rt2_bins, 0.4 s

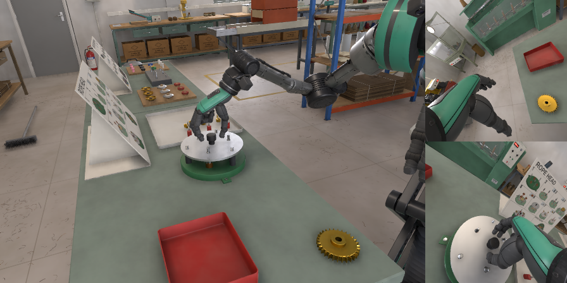R 423 -526 95, 0 0 -100, 83 -56 0, 44, tips 15 17 124, 24 76 125, 6 76 125, -10 41 66, -21 39 60. L 461 1 264, 0 0 -100, -100 0 0, 96, tips 15 12 123, 21 -106 124, 4 -106 125, -13 -107 122, -28 -104 102. Camera 891 87 468, -54 -71 -46, -77 63 -6

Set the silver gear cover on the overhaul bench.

0 128 128 128 128 128 128 196 128 138 128 128 118 128 128 119 128 128 128 128 128 128 128 128 128 128 128 128 128 0 128 128 128 128 128 128 128 128 128 128 128 128 128 128 128
